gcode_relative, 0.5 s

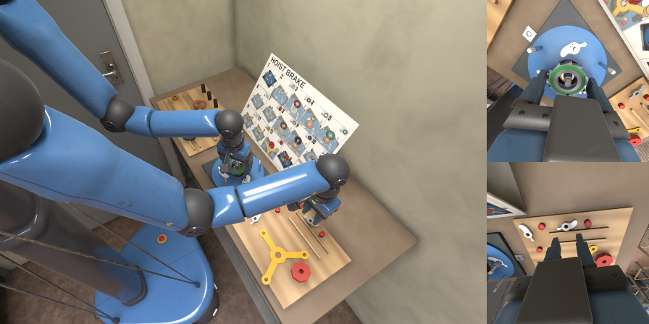R 545 -334 81, 0 0 -100, 9 -100 0, 32. L 453 -56 70, 11 8 -99, 56 -83 -1, 79. Base. Camera 210 -524 790, 30 52 -80, 86 -51 -1

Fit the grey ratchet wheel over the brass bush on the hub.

T1 G91 G1 X0.0 Y0.0 Z0.0 A0.0 B0.0 C0.0 S32.7
T2 G91 G1 X1.7 Y1.5 Z-14.1 A0.9 B-1.8 C0.0 S70.5
